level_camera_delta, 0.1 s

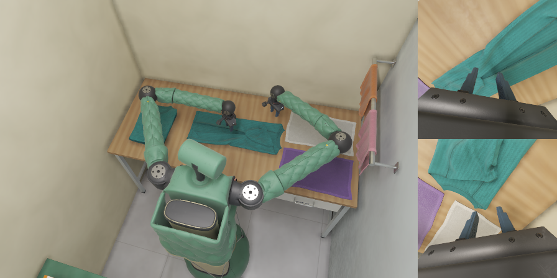R 281 1701 1266, 0 100 0, -54 0 84, 41. L -26 1690 1161, 0 100 0, -46 0 89, 41. Base. Camera 2698, -8 84 54, 100 10 0

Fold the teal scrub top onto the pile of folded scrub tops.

R505497496500485499500 L542497478500485500500 B500500500
